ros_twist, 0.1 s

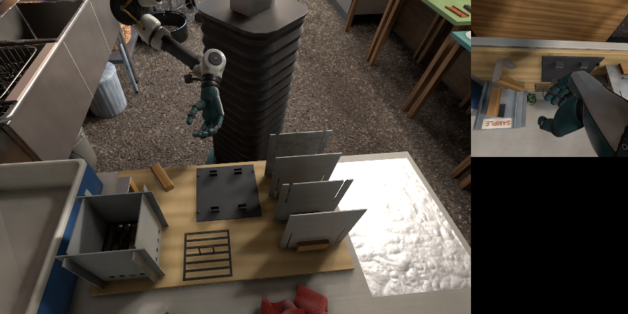R 173 -486 163, 34 -94 6, 43 10 -90, 30, tips 15 24 125, 21 69 126, 4 69 125, -13 70 121, -27 72 109. Base. Camera 642 -798 710, -43 45 -78, 72 69 0

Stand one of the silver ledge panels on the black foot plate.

twist: {linear: {x: -0.003, y: 0.001, z: -0.005}, angular: {x: 0.00, y: 0.00, z: 0.00}}
gripper: {position: 0.030}
thumb: {thumb_x: 0.000, thumb_y: 0.000, thumb_z: 0.000}
index: {index_x: 0.000, index_y: 0.000, index_z: 0.000}
middle: {middle_x: 0.000, middle_y: 0.000, middle_z: 0.000}
ring: {ring_x: 0.000, ring_y: 0.000, ring_z: 0.000}
little: {little_x: 0.000, little_y: 0.000, little_z: 0.000}
cmd_vel: {linear: {x: -0.024, y: 0.070}, angular: {z: 0.25}}
